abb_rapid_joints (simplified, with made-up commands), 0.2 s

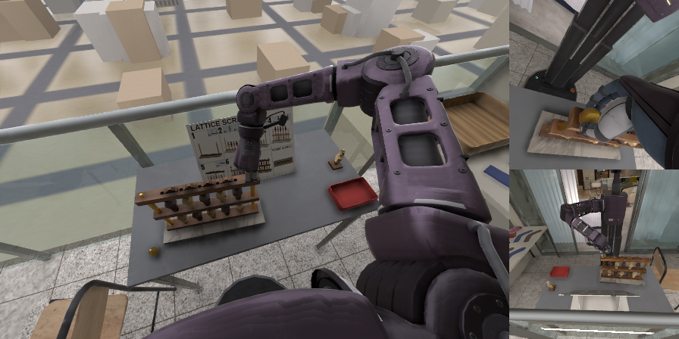R joints 101 32 -117 95 131 -75 -109, 415 -93 280, 8 -3 -100, -91 40 -8, 20, tips 13 23 104, 20 54 105, 5 56 105, -9 36 47, -18 35 43. Torso joints 811. Base. Head -15 54. Camera 121 -23 722, 56 -14 -81, -25 -97 0
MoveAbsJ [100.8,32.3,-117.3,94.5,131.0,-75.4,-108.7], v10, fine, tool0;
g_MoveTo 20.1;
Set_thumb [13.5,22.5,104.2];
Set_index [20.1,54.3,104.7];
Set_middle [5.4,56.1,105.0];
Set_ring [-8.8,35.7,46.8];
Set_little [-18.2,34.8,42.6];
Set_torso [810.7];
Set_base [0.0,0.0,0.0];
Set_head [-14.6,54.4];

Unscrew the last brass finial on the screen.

MoveAbsJ [106.7,21.8,-127.1,92.0,133.1,-81.0,-134.1], v300, fine, tool0;
g_MoveTo 5.1;
Set_thumb [10.9,39.1,98.7];
Set_index [19.1,48.8,103.2];
Set_middle [5.1,48.1,102.0];
Set_ring [-8.5,35.5,46.9];
Set_little [-17.8,34.8,42.6];
Set_base [-0.1,0.0,0.0];
